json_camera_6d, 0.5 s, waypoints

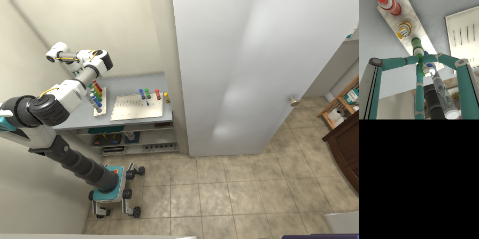R -713 -271 1259, 17 60 78, 69 49 -53, 8, tips 0 -7 198, 10 8 199, -8 7 199. Base. Camera 998, -9 -58 -81
{"arm": {"position": [-0.713, -0.271, 1.259], "rotation": [0.702, -0.628, 0.337, 0.693, 0.491, -0.528], "gripper": 0.008, "thumb": [0.000, -0.007, 0.198], "index": [0.010, 0.008, 0.199], "middle": [-0.008, 0.007, 0.199]}, "base": [0.000, 0.000, 0.000]}

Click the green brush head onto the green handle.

{"arm": {"position": [-0.712, -0.263, 1.269], "rotation": [0.701, -0.628, 0.337, 0.693, 0.491, -0.527], "gripper": 0.009, "thumb": [0.000, 0.008, 0.192], "index": [-0.011, -0.003, 0.190], "middle": [0.012, -0.005, 0.190]}, "base": [0.000, 0.000, 0.000]}
